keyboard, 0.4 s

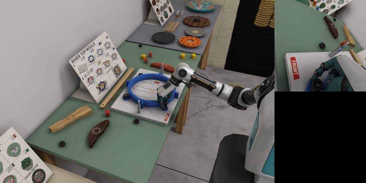R 145 919 1057, 0 100 0, -92 0 -38, 3, tips 1 34 124, 29 59 126, 7 45 70, -10 42 61, -21 41 56. Base. Camera 970, 0 61 79, 100 1 0

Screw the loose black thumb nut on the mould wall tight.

> x3 thumb 4 -3 0 index -3 2 0
